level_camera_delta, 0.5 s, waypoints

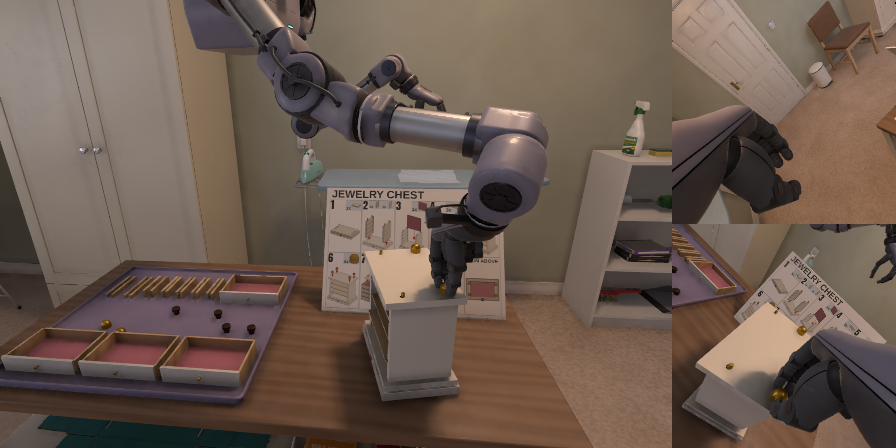R 168 299 526, 0 100 0, -11 0 99, 12, tips 14 32 124, 22 60 125, 5 58 126, -12 43 56, -28 40 50. L 296 138 1222, 12 99 4, -95 10 30, 25, tips 15 -27 124, 22 -67 125, 5 -66 125, -13 -67 122, -32 -68 110. Base. Camera 1329, -1 35 94, 100 2 0

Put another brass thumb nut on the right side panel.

R501504500499559500488t503518494i499491497m500492496r500500500l500499501 L500500500500500500501t500500500i500500501m500500500r500500500l500500500
